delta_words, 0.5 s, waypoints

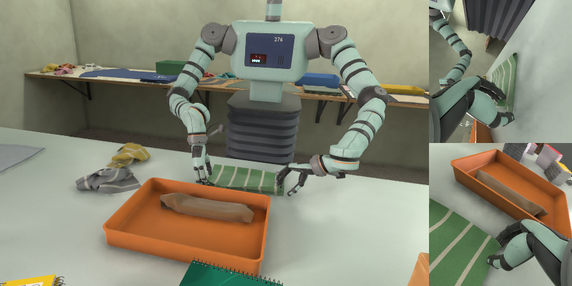R -8 445 818, 34 91 23, -28 33 -90, 29, tips 13 18 105, 18 60 105, 4 60 105. L 235 448 763, -47 87 -14, 61 20 -77, 28, tips 13 -18 104, 18 -59 105, 4 -60 105. Base. Camera 470, 1 37 93, 100 -3 0

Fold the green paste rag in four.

R left 23 up 8 near 27 tipnear 9 tipleft 3 open 5t500497499i500504499m500504500 L right 16 up 8 near 35 ccw 2 open 8t500505500i499494500m500495500 B500500500
